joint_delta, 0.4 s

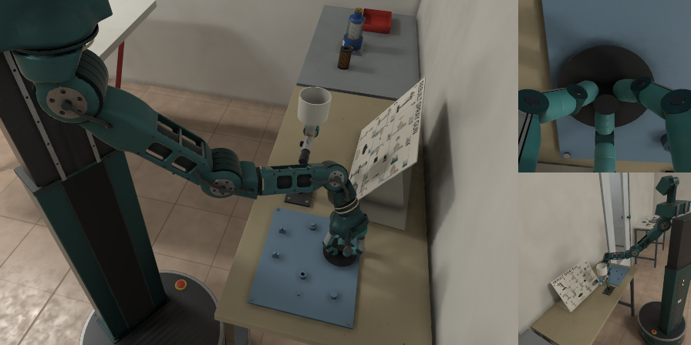R joints -53 39 50 -33 -63 -122, 449 409 833, 0 0 -100, -100 -7 0, 17, tips 0 -16 152, 16 9 152, -14 8 152. Torso joints 718. Base. Camera 718 -205 1735, -49 52 -70, 71 70 2

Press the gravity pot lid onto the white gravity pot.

R500500504501497498484t500516491i480488487m519489488 B500500500
